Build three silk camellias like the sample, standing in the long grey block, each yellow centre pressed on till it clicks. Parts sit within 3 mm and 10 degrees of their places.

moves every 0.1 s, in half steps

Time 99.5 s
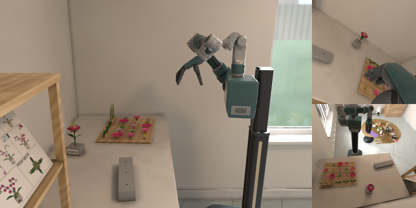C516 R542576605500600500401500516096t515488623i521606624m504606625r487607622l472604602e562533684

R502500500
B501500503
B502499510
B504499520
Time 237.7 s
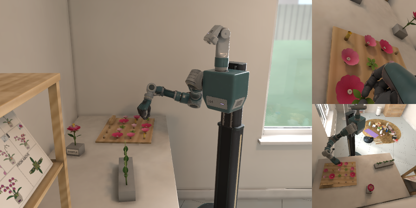C516 R482665716505600503445505417000t518535607i519555608m506544564r490543557l478542552e568635733

R490478393498498500500
R490478393498496500500
R490478393
R490478393498498500500
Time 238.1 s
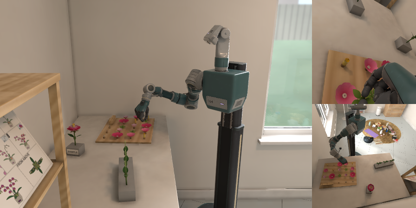C516 R479661693505600502446505416000t518535607i519555608m506544564r490543557l478542552e562637732

R491478395498498500500
R491478395498496500500
R489478395
R489478395498496502500
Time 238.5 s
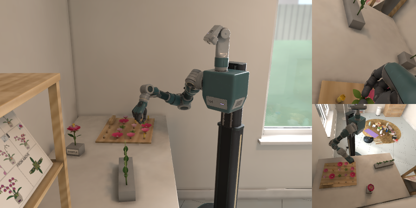C516 R476656670506600501448504414000t518535607i519555608m506544564r490543557l478542552e549638731

R491476395
R491476395498496500500
R489478395
R489478395498496500500e406482469
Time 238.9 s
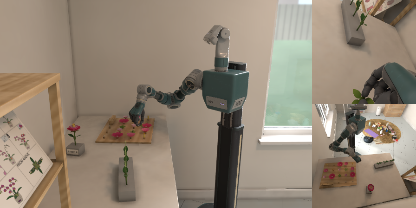C516 R474651647506600501451504413000t518535607i519555608m506544564r490543557l478542552e530635728

R491478395
R491478395498496500500
R489478395
R489476397496498500500e415480436
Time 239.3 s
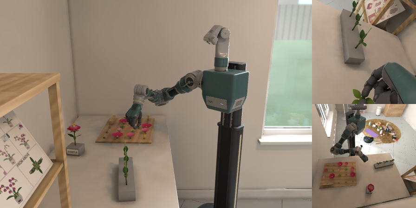C516 R471646624506600501453504412000t518535607i519555608m506544564r490543557l478542552e508627718

R489476397496498502500e431504417
R489476395496496502500e443520400
R490476393t501504497i500497498m500500501
R492476393498496500500
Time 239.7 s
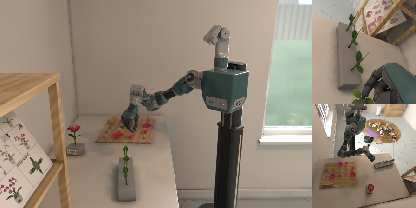C516 R468642600506600500455502411000t518535606i519556608m506544564r490543557l478542552e494629697

R491476395
R489476397498498502500
R489478397496498502500
R491478395
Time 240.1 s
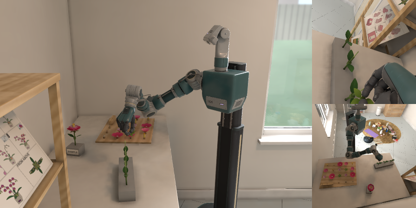C516 R466637577506600499457502410000t518535606i519556608m506544564r490543557l478542552e488630672

R491482395498498500500
R489488395498496502500
R489496399
R492504407
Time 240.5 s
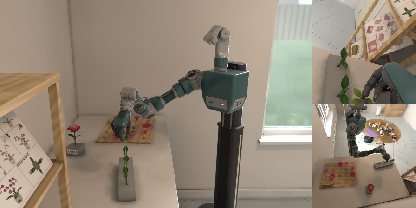C516 R463635555506600499459502409000t518535606i519556608m506544564r490543557l478542552e487627650

R494512429498500500500
R496514455
R500508480
hold
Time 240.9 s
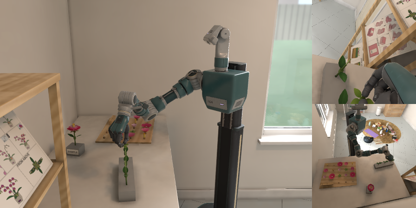C516 R463637546506600499459501409000t518535606i519556608m506544564r490543557l478542552e488625641

R502500500498500502500
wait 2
R504500500
hold
R504500500
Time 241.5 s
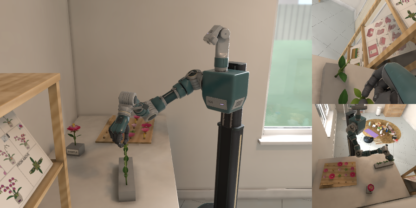C516 R463638546506600498460500409000t518535606i519556608m506544564r490543557l478542552e489625641

R506504501
R508508503
R508508503498500500500
R508506503
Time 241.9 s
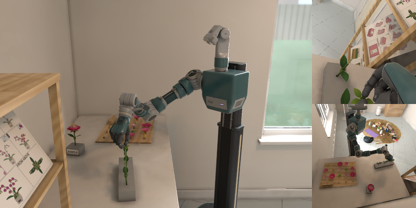C516 R463639546506600497459500409000t518535606i519556608m506544564r490543557l478542552e489627642

R508508503
R508508503498500500500
R508508501
R506506501
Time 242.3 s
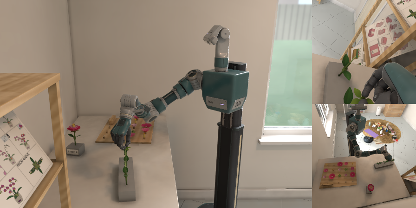C516 R465641547506600496459499409000t518535606i519556608m506544564r490543557l478542552e490628643

R506506501
R504506500
R502506500t499504498
R502506500
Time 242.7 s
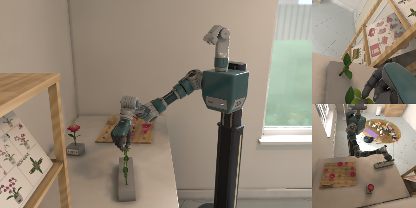C516 R465643547506600496459499409000t518535606i519556608m506544564r490543557l478542552e490629644

R504506500
R504508500
R504508500
R502510500
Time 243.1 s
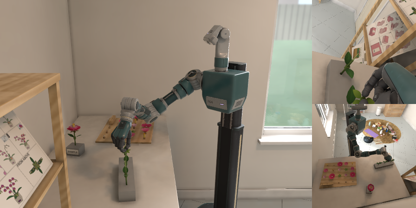C516 R465645547506600496459499409000t517536606i519556608m506544564r490543557l478542552e490630644

R502510500
R502510500500498500500
R504510500500496500500
R504510500500496500500
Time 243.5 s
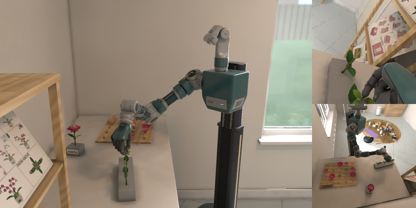C516 R465647547506600496461499408000t517536606i519556608m506544564r490543557l478542552e491631645

R502510500500494500500
R502510500500494500500
R504510500500494500500
R504508500500494500500
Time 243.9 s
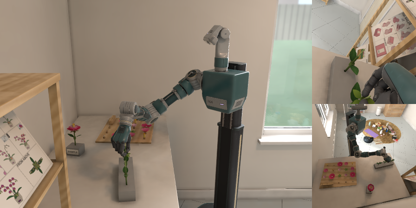C516 R465650547507600497465499406000t517536606i519556608m506544564r490543557l478542552e491631645

hold
hold
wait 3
R506498501
R508498503
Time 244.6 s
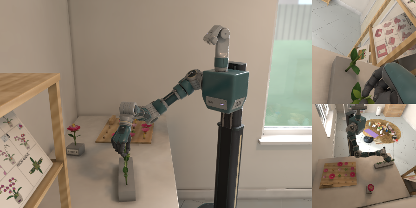C516 R465650547507600497466499406000t517536606i519556608m506544564r490543557l478542552e491632645

hold
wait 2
Rt500502499i500498499
Rt500501500i500499500
Rt500499500i500501500
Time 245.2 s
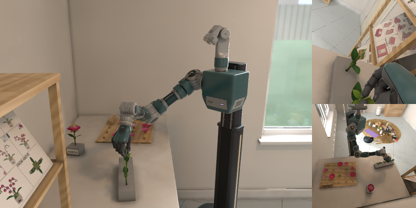C516 R465650547507600497466499406000t517535606i519556608m506544564r490543557l478542552e491632646

Rt500498500i500502500
Rt500497500i500503500
Rt500493502i499508500m500499504r500500502l500499501
Rt500495501m500500506r500500504l501498505
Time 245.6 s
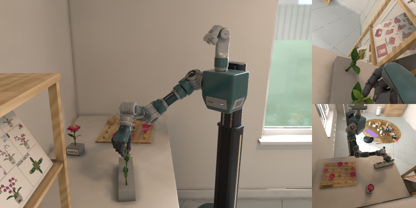C516 R465650547507600497466499406007t517531607i518562608m506544567r490542558l478541552e491632646

Rm500500506r500500504l500499503
Rt501499499m500500505r500498506l501498503
Rm500500504r500498504l501498503
R502492500r500498503
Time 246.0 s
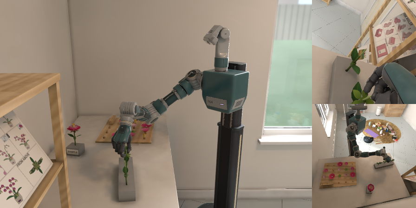C516 R465650547507600497466499406010t518529606i518565608m506544573r490541564l479538557e491632646

R502474500r500500502l500500502
R504452504m500500501
R500432518r500500501l500501501
R496430542
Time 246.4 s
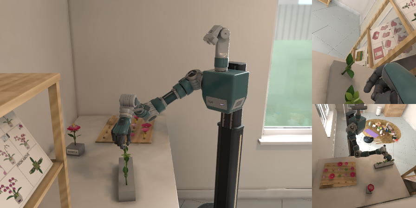C516 R465639550507600496466499406010t518529606i518565608m506544574r490541566l479539559e489628645

R491458574500502500500
R489488599
R488502609502502500500
R488504607502504500500
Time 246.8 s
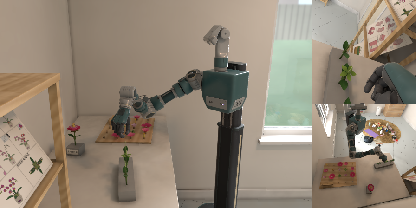C516 R462636571506600496464499407010t518529606i518565608m506544574r490540566l479539559e486629661

R488508605
R488512607502504500500
R486516607502504500500
R486518605500504498500
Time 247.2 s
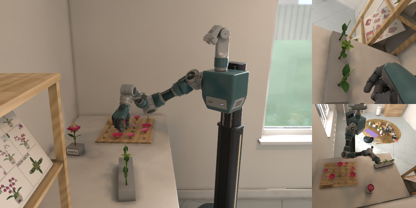C516 R458639595506600496461499408010t518529606i518565608m506544574r490540566l479539559e489629684

R489520603500504498500
R489522603502504500500
R489522603502506500500
R487522603502506500500e546480589
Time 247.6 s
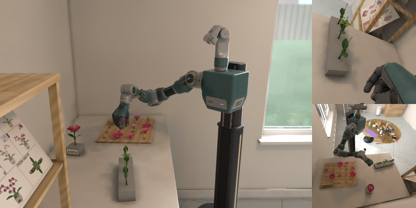C516 R455644618506600496457499410010t518529606i518565608m506544574r490540566l479539559e496624707

R487524603502504500500e554494573
R487524601502504500500
R487524601500506500500
R487524603500506500500
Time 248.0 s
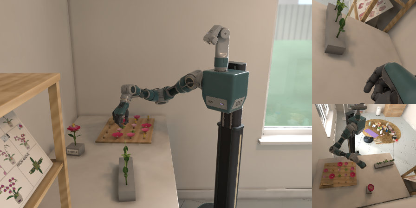C516 R451649640505600495454498411010t518529606i518565608m506544574r490540566l479539559e509625721

R486526605502504500500
R484526605502504500500
R486526605502506498500
R486526605502506498500
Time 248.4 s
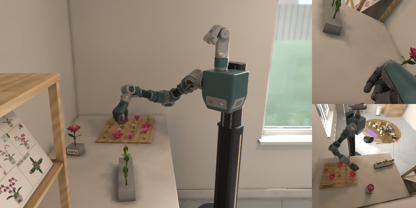C516 R448654664505600496450499413010t518529606i518565608m506544574r490540566l479539559e521630726

R484526605502504500500
R485524603502504500500
R487524603502504500500
R487524603502504500500
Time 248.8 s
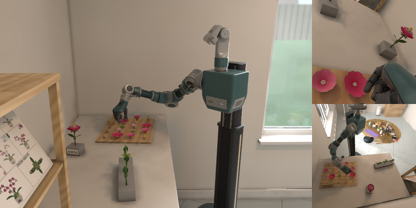C516 R444660687505600496448499415010t518529606i518565608m506544574r490540566l479539559e528632729

R485524603502504500500
R485524603502504500500
R485526599
R486528583502502500500
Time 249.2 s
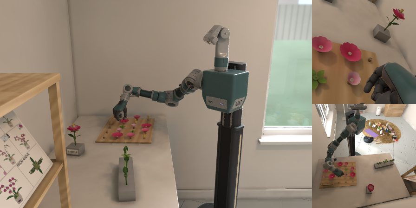C516 R441666709505600496446499416010t518529606i518565608m506544574r490540566l479539559e529631730

R494534550
R498532522
R501518506
hold
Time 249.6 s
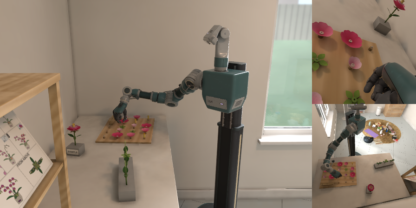C516 R440671714505600497445500416010t518529606i518565608m506544574r490540566l479539559e528631730

hold
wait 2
R500500498
R498500496
hold
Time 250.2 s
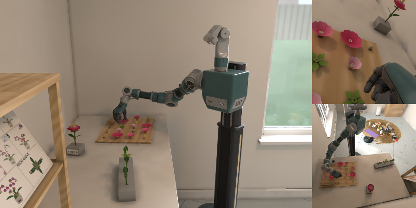C516 R440672714505600497445500416010t518529606i518565608m506544574r490540566l479539559e528631729

R500498498
hold
hold
R505508494512500505500
R509516491523502510500
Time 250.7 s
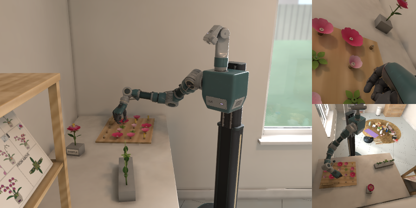C516 R440673714503600503445504417010t518529606i518565608m506544574r490540566l479539559e529631730

R511522487527502510500
R509524489523500510500e519502508
R505522494513500507500
R504520498
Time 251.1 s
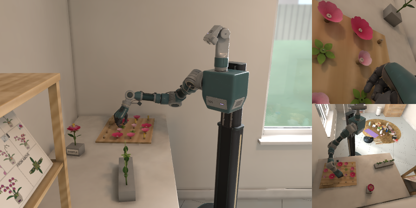C516 R441678713497599517444512418010t518529606i518565608m506544574r490540566l479539559e534632731

R502512500500500500500
hold
hold
hold
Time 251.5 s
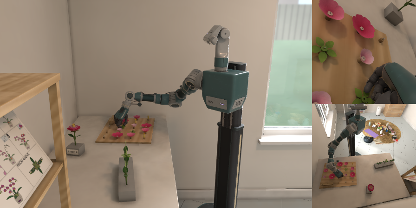C516 R441679713497599517444512418010t518529606i518565608m506544574r490540566l479539559e534633731

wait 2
R502500498
R502502498
hold
R500502500
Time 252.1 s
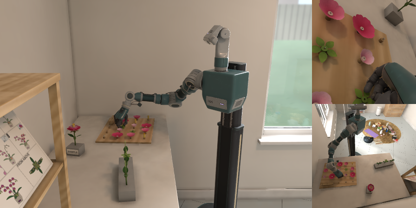C516 R441679713497599516444512418010t518529606i518565608m506544574r490540566l479539559e534633731

Rt500500501
R502502500i500501500
hold
hold
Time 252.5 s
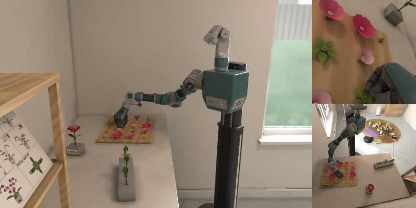C516 R441679713497599516444512418010t518529606i518565608m506544574r490540566l479539559e534633731

hold
hold
Rt500505500i500496500
hold
Ri500495500
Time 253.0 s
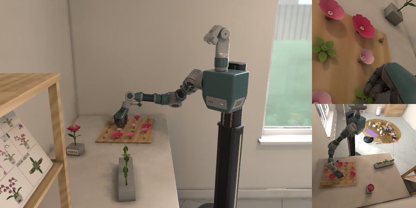C516 R441679713497599516444512418004t518533606i518562607m506544574r490540566l479539559e534633731

R502500498i501496500
Ri501496500
R502502498t500501500i501496500
Rt500502500i500496500
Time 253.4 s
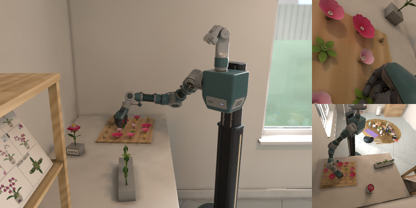C516 R441679713497599516444512418001t518535606i519557607m506544574r490540566l479539559e534633731

Rt500503500i500496501
Rt500503500i500501500
Rt500499500i500499500
Rt500502498i500497498m500500499r500500499l500500499
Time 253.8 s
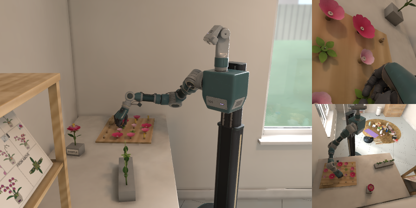C516 R441679713497599516444512418000t518536606i519557608m506544574r490540566l479539559e534633731

R502500500t500503498i500495498m500500497r500500497l501500497
Ri501495498
Rt501504498m500500497r500500497l501501497
Rm500500497r500500497l501501498
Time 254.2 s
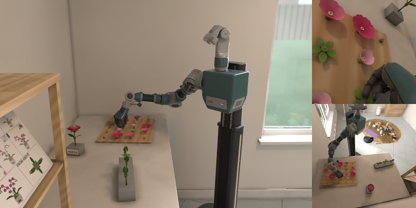C516 R441679713497599516444512418000t518536606i519556608m507544571r490540562l479540556e534633731

Rm500500497l500500498
Rm500500497r500500497l500500498
hold
R500498498m500500497r500501497l500501498
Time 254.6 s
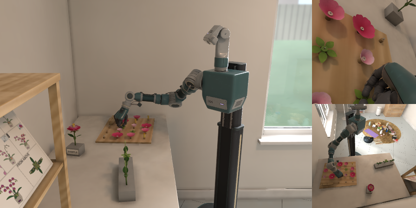C516 R441679713497599517444512418000t518536606i519556608m507544567r490540559l479540553e534633731

R500492496m500500497l500501498
R502482498m500500497
R502468496m500501498r500501499l500501499
R503454492
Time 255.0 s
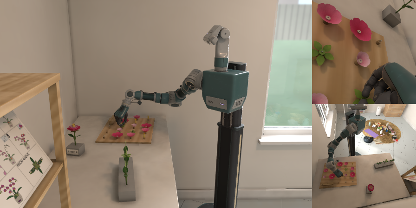C516 R441674713497599517444512418000t518535606i519556608m507545564r490541557l478541552e534632731

R507452468t500503499i500496498r499501499
R510458433498498498500
R514466407
R515470397498498498500t500504498i501496498
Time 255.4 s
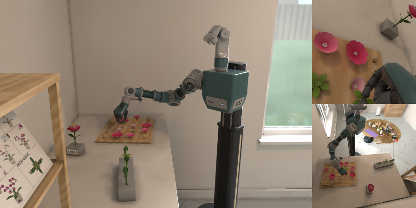C516 R443666697498599516445512417000t518535606i519555608m507545564r489542557l478541551e532631731

R517472395496498498500
R517474397494496497500
R515474397
R516474395494496497500
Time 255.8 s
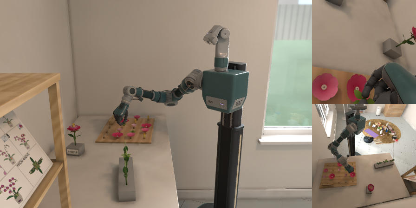C516 R446660674499599513447511416000t518535606i519555608m507545564r489542557l478541551e526630729

R518474395494496497500
R517474397494496497500
R517472397494496497500
R515472397494496497500
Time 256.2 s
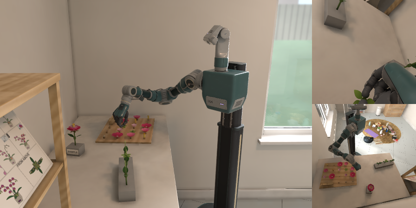C516 R449654651501600510450509414000t518535606i519555608m507545564r489542557l478541551e515627725

R515474397492496497500
R517474397492496497500
R517472397494496499500
R515472399494496499500
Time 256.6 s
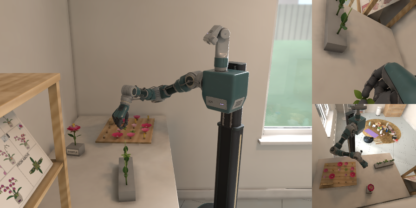C516 R452649629502600506453506412000t518535606i519555608m507545564r489542557l478541551e502621717

R513472397492496497500
R513472397492498497500e460532414
R516472395492498497500
R517474395494496499500
